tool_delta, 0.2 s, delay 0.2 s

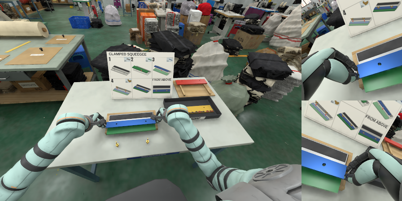R 54 498 320, -34 94 -4, 12 9 99, 6, tips 12 30 104, 17 48 105, 3 49 106. L -211 497 284, 33 94 6, 39 -8 -92, 6, tips 12 -30 105, 18 -48 105, 3 -49 105. Base. Camera 563, 3 73 68, 100 -4 0

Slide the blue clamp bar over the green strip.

R502499503500500500501t506499501i501500500m500499500 L500500504499501500501t505502501i500500500m500499500 B500500500
